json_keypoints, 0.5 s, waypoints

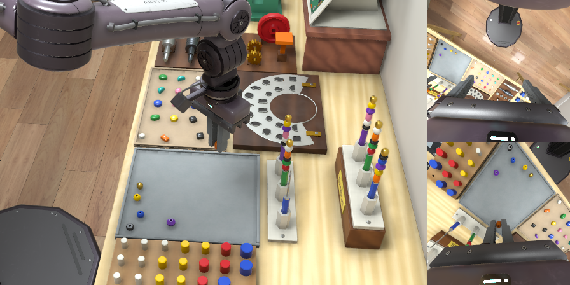R 452 -446 147, 0 1 -100, -33 94 1, 12. L 304 -52 413, 0 0 -100, 0 100 0, 110. Base. Camera 85 -1170 922, 32 65 -69, 90 -43 2
{"right": {"points": [451.8, -446.4, 266.5, 457.0, -460.7, 146.4, 446.4, -430.8, 146.6]}, "left": {"points": [304.0, -52.6, 532.9, 303.9, 12.8, 413.1, 303.8, -117.2, 412.7]}, "base": [0.0, 0.0, 0.000]}

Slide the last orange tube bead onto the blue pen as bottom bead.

{"right": {"points": [537.6, -577.7, 315.0, 542.3, -591.0, 195.0, 532.8, -564.3, 195.0]}, "left": {"points": [304.6, -52.7, 532.8, 304.3, 12.7, 413.0, 304.3, -117.3, 412.6]}, "base": [-0.1, 0.0, 0.000]}
